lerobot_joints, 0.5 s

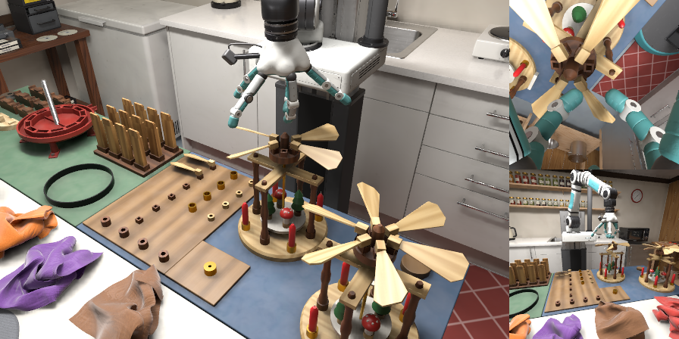R joints -26 11 109 3 59 -136, 508 224 1132, -2 5 -100, -94 34 3, 158, tips 0 -118 127, 112 -36 129, 12 17 147, -72 99 125, -19 -6 147. Torso joints 753. Base. Camera 1142 616 1509, -66 -49 -57, -58 81 -2
{"j1.pos": -26.1, "j2.pos": 10.8, "j3.pos": 109.1, "j4.pos": 3.2, "j5.pos": 58.6, "j6.pos": -135.7, "grip.pos": 100, "thumb_x.pos": 0.0, "thumb_y.pos": -118.3, "thumb_z.pos": 126.7, "index_x.pos": 111.8, "index_y.pos": -36.3, "index_z.pos": 129.5, "middle_x.pos": 11.6, "middle_y.pos": 16.6, "middle_z.pos": 146.9, "ring_x.pos": -72.1, "ring_y.pos": 99.0, "ring_z.pos": 125.4, "little_x.pos": -19.4, "little_y.pos": -6.1, "little_z.pos": 147.0, "t1.pos": 752.6, "forward.pos": 0.0, "left.pos": 0.0, "turn_left.pos": 0.0}

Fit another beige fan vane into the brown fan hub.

{"j1.pos": -19.0, "j2.pos": 7.3, "j3.pos": 114.8, "j4.pos": 2.4, "j5.pos": 56.9, "j6.pos": -103.4, "grip.pos": 100, "thumb_x.pos": 0.0, "thumb_y.pos": -118.4, "thumb_z.pos": 126.6, "index_x.pos": 111.8, "index_y.pos": -36.2, "index_z.pos": 129.6, "middle_x.pos": 11.4, "middle_y.pos": 16.5, "middle_z.pos": 146.9, "ring_x.pos": -72.6, "ring_y.pos": 99.4, "ring_z.pos": 124.9, "little_x.pos": -18.8, "little_y.pos": -5.8, "little_z.pos": 146.9, "t1.pos": 752.6, "forward.pos": 0.1, "left.pos": 0.0, "turn_left.pos": 0.0}
